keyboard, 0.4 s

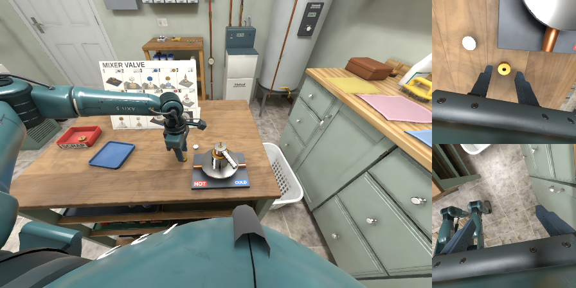R 480 214 123, 0 100 0, 99 0 -17, 110. L -129 431 369, 0 100 -1, -12 -1 -99, 42. Base. Head 10 46. Camera 470, 0 72 70, 100 0 0

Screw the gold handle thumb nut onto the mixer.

L> d1 f17
